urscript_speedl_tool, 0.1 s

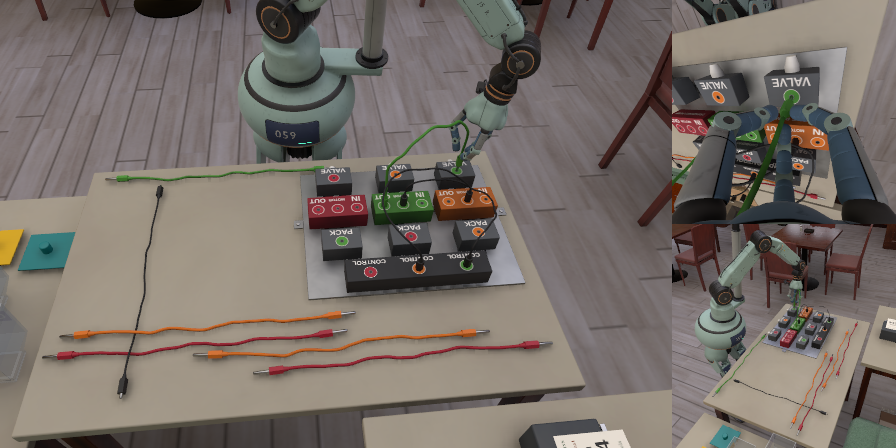R 307 770 883, -25 97 -2, 82 20 -53, 17, tips 0 -16 146, 14 8 147, -14 9 146. Base. Camera 884, 1 76 65, 100 -1 0

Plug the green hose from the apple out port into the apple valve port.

speedl(in_tool([0.000, -0.004, 0.017, -0.52, 0.40, -0.01]), a=5)
rq_move(224)
set_thumb([0.000, 0.000, 0.000])
set_index([0.000, 0.000, 0.000])
set_middle([0.000, 0.000, 0.000])
set_base([0.000, 0.000, 0.00])
